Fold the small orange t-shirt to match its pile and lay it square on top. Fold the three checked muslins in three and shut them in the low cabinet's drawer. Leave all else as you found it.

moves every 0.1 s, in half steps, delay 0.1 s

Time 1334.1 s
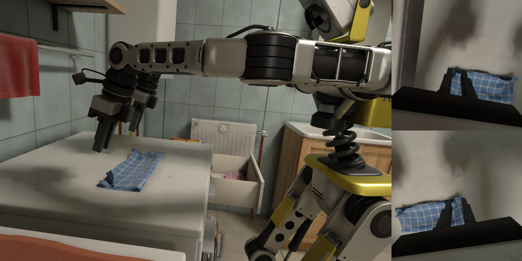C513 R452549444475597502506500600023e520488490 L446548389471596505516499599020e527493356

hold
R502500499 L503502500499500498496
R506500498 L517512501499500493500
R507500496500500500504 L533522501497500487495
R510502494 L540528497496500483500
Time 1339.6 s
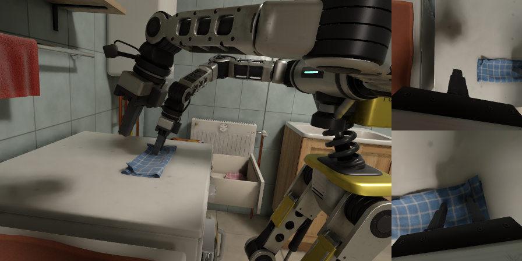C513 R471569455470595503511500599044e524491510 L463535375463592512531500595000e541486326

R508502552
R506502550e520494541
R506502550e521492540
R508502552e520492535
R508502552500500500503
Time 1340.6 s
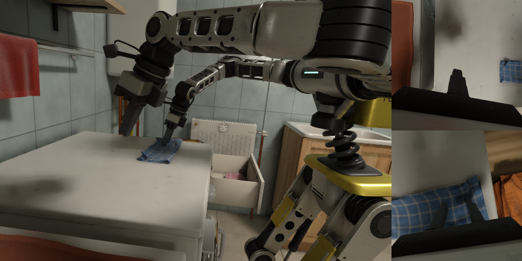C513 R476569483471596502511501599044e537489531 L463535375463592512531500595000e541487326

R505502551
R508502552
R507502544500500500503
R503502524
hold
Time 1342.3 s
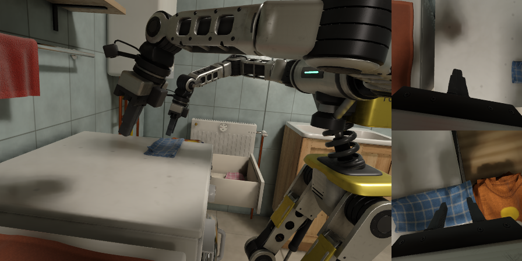C513 R478562498478597496511506599047e546487540 L463535375463592512531500595000e542486326

R507486520478498484504
R507486520478498484500
R508486522478496484500
R507486520478496484500
R506486519478498487503
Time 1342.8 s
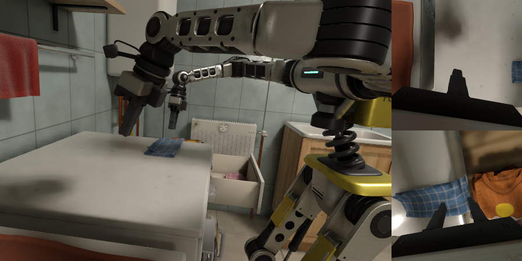C513 R480558504493597476510525596051e549489543 L463535375463592512531500595000e542487326

R503494516476498494500
R503504513476500500500
R502510511474500501500
R501508510473500502503
R501508510474500504500
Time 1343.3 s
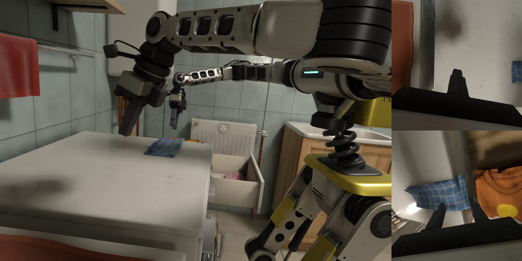C513 R480558507495589454510546588057e552493545 L463535375463592512531500595000e542486326

R501508510474500504500
R501508510474500504500
R501512510476500503500
R501530504484500500500
R500550497494500500500
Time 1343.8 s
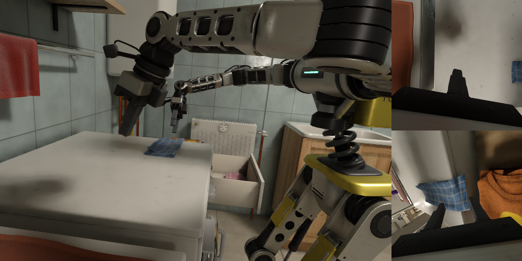C513 R481562510493577436509564576057e553499546 L463535375463592512531500595000e542486326

R500548494
R499534493
R500528494
R499526496
R500516497
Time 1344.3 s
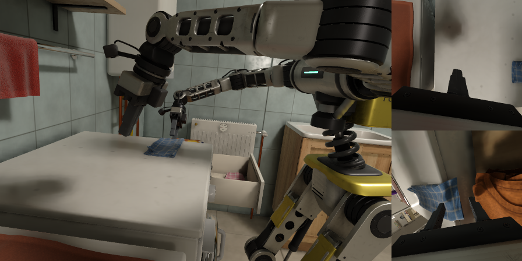C513 R480573508493576436509564576057e551503544 L463535375463592512531500595000e542486326

hold
hold
hold
R500498500490500501504
R500496500480500504506
R501496502477500504500
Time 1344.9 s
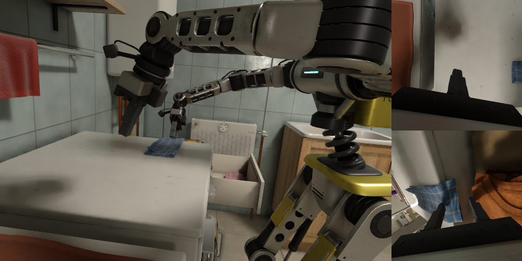C513 R481573508492573432509568573063e552505544 L463535375463592512531500595000e542486326

R500494500476500503500
R500496497476500503500
R500500494479500503503
R499502493479500503500
R499504493479500503500
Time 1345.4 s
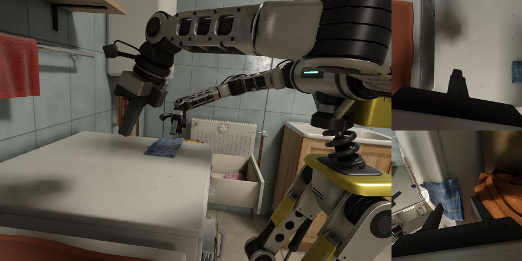C513 R481572507490555417506584555066e550511541 L463535375463592512531500595000e542486326

R497504484486500502500
R496502474
R498502470
R499502474502500499489
R498500486
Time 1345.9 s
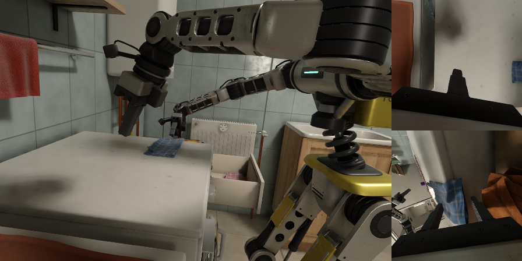C513 R480573502490550414506587549065e550513540 L463535375463592512531500595000e542486326

R499496498500500500489
R500494506
R501492507500500500488
R501494507
R501494507500500500490
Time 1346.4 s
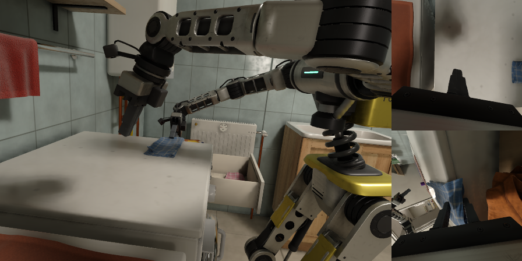C513 R480571502490550414506587549031e550513540 L463535375463592512531500595000e542486326

R500494506
R501494504500500500493e500490503
R501494504
R500494503500500500495
R500496500
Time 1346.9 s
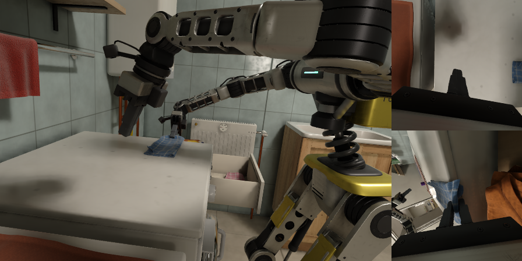C513 R480570503490550414506587550009e550511541 L463535375463592512531500595000e542487326

R502496499500500500497
R500496500
R500496500
hold
R500498500
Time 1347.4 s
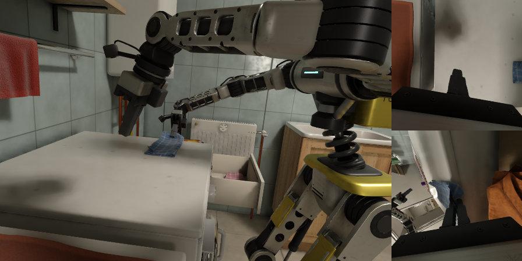C513 R480569503490550414506587549006e550510541 L463535375463592512531500595000e542487326

hold
R500500500
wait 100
R501480502503500500500
R501460502506498500500
R500452503507498499500
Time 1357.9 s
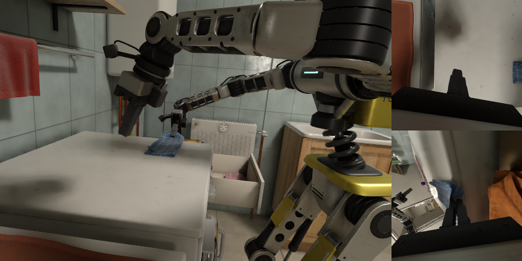C513 R480564503490552415505586551006e552508543 L463535375463592512531500595000e542487326

R500458503506500498500
R500474503
hold
R500498500
hold
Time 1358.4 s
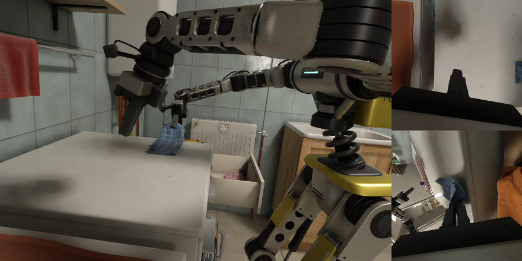C513 R480558504491554416506584554006e553504545 L463535375463592512531500595000e542487326

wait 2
R500496500501500502500
R502478499506500500500
R502458499508500501500
R503450497510500499500
R503448497511498498500
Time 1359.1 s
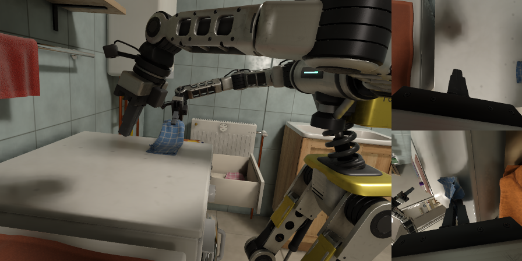C513 R480552503490558419506582557006e556500547 L463535375463592512531500595000e542487326

R503444500514498498500
R504440502517500498500
R507440502519500497500
R507440502519500497500
R506438500519500497500e503468500
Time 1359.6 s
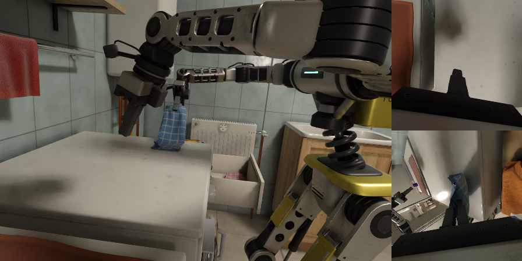C513 R482535504492571430507571570006e558493549 L463535375463592512531500595000e542487326

R507438502519500497500e499466498
R511440506520500499500
R515444511521500497500
R516444512521498497500
R516442512521498497500
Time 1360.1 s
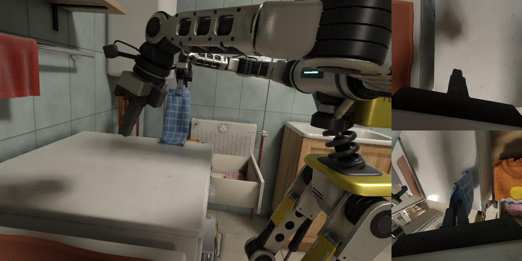C513 R485520505493582443509557581006e559485549 L463535375463592512531500595000e542487326

R516442512521500497500
R520446514521500497500
R536468514517500498500
R554490514511500498500
R563500517510500496500
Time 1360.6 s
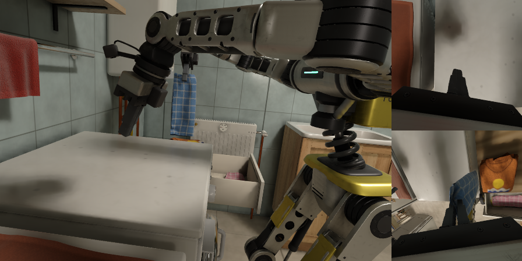C513 R492508509495591459510541591006e562481550 L463535375463592512531500595000e542487326

R563500517511500498500
R563500514510500499490
R564500516509498498500
R563506514509498498500
R564512510506500498500
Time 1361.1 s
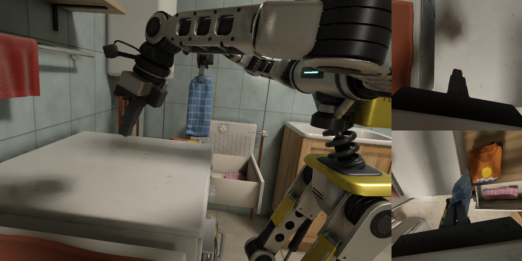C513 R509508514496595468510532594004e575485555 L463535375463592512531500595000e542487326

R566514509504500499500
R564514510504500499500
R564514510504500499500
R564514510506500498500
R564514510506500498500
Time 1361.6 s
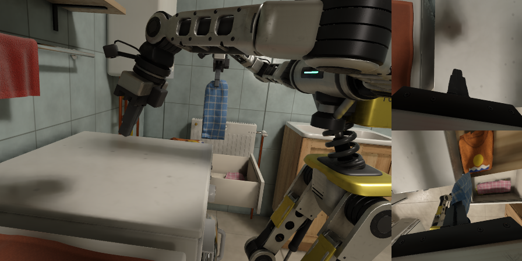C513 R529513517496596473510527596004e589492558 L463535375463592512531500595000e542487326

R562516510
R552528511e553534497
R545544512e553540494
R539550511497498500500e555534490
R537552513e563522487
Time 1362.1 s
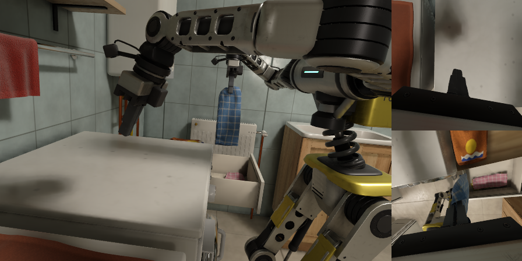C513 R542521519497597474510526596004e604502557 L463535375463592512531500595000e542486326

R539550511497500500500e572506485
R539550511e571496481
R537548513497500500500e567496479
R537548513e564500476
R539550511498500501500e560512472
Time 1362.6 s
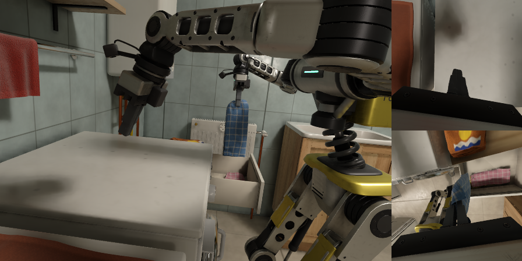C513 R553536523497596471510529595004e623502551 L463535375463592512531500595000e542486326

R536552511498500501500
R528560508497500500500
R520568501496500498500
R514574498496500501500e525508483
R514574498496500501500e524512485
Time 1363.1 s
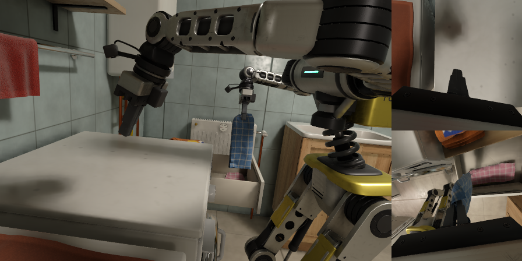C513 R560551524497595469510532594004e634504545 L463535375463592512531500595000e542486326

R516572500496500501500e518508487
R514566498e512506490
R510542499
hold
R500500500500500500500
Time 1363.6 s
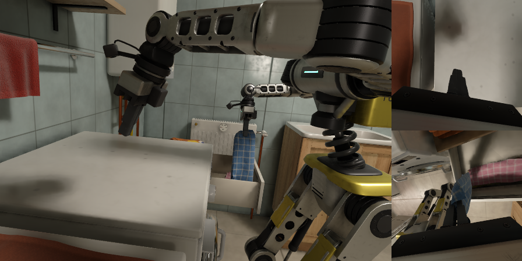C513 R563567524496594466509534594004e637506543 L463535375463592512531500595000e542486326

hold
hold
hold
hold
hold
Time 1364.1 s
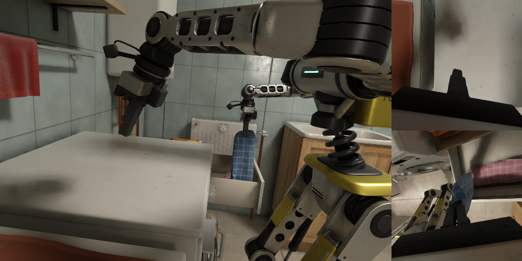C513 R563566524496594466510534594004e637506543 L463535375463592512531500595000e542486326

hold
hold
hold
hold
hold
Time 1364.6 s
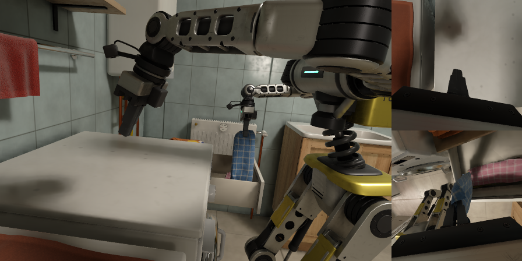C513 R563566524496594466510534594004e636506543 L463535375463592512531500595000e542486326

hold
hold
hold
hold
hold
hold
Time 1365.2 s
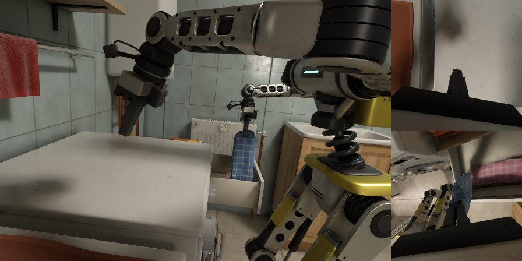C513 R563566524496594466510534594004e636506543 L463535375463592512531500595000e542486326

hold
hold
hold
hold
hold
R498520491497502500500
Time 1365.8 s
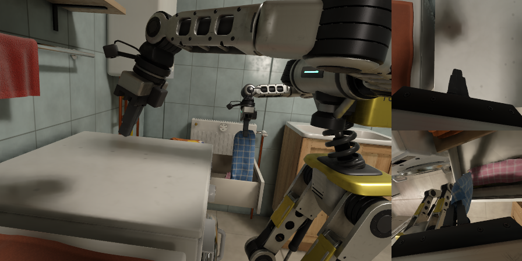C513 R563566524496594466510534594004e636506543 L463535375463592512531500595000e542486326

R497538484493502501500
R496544480493500501500
R497542484493500501500e493512504
R500538503491502502500e496516498
R503532524489502502500e500512497
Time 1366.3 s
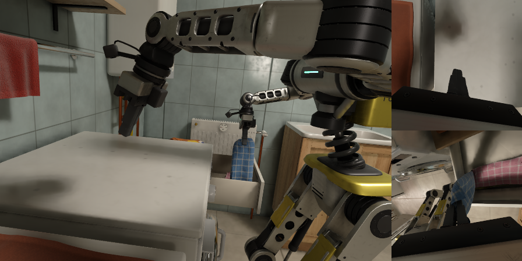C513 R562578521495591458510542590004e634508544 L463535375463592512531500595000e542487326

R505530536486500502500e499512498
R505530536487500501500
R503534537493500501500
R504538539496500501500
R506540540496500501500
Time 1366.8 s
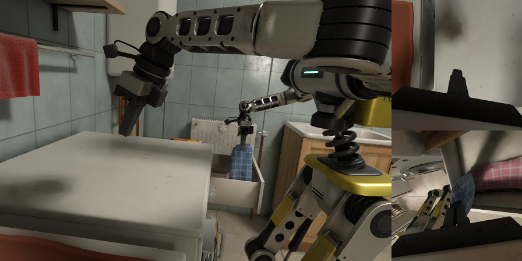C513 R563586531494587451510549586004e632511545 L463535375463592512531500595000e542486326

R504540541e484520503
R504540539497500500500
R504540539
R504540541498500501500
R503540540498500501500
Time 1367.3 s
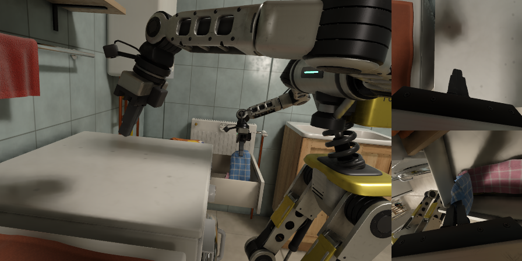C513 R565597542494585448510552585004e626515546 L463535375463592512531500595000e542486326

R504542539503500500500e482530497
R504542539510500499500e496558477
R505544536511500498500e498570467
R505544536511500498500e489564469
R505544536511500498500e485552473
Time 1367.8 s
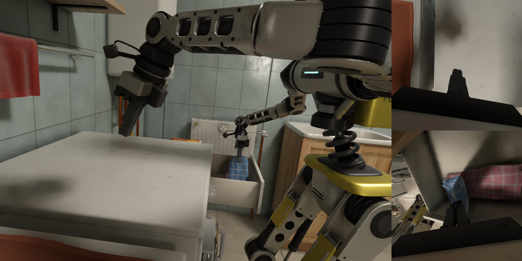C513 R566609552495589454510546588004e623529541 L463535375463592512531500595000e542487326

R503542537513500499500e480544477
R503544537513500499500e479540481
R505544536514500498500e477536483
R506546537519500497500e480530483
R504546541524500497500e484526482
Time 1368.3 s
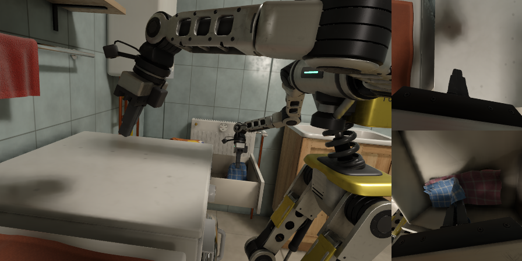C513 R567621562496594466511535593004e617540536 L463535375463592512531500595000e542486326

R505548543529500496500e486528481
R504544541529500496500e487526479
R503532531524500497500e493518485
R501520520517500498500e499512490
R500514516516500500500e502510490
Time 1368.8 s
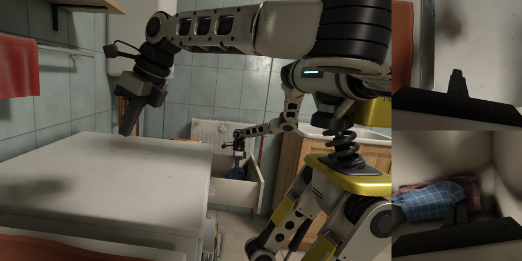C513 R568631571499599487511513599004e614546532 L463535375463592512531500595000e542487326

R501512513514500498500e501508489
R501506507
R500502503503500500500
hold
hold
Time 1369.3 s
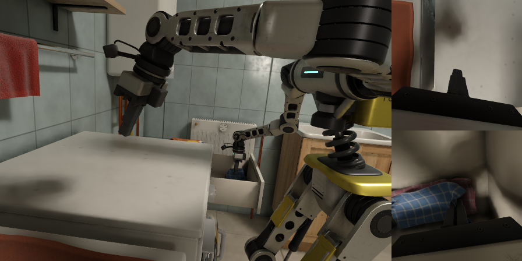C513 R568633573499600493511507599003e614547530 L463535375463592512531500595000e542486326

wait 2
R501500502502500499510
R502500506503500500519
R501500507504500499500
R502500506504500499514
R500498506
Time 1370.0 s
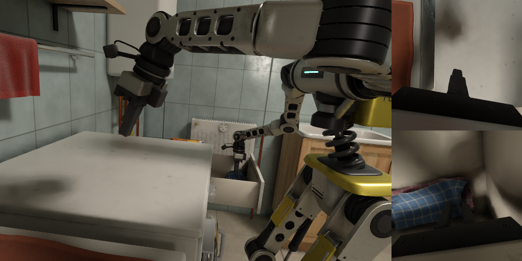C513 R568633574500600496511504599036e615547530 L463535375463592512531500595000e542486326

R501498504503500500514
R500498506
R501498504504500499514
R500496506
R501494504503500500500
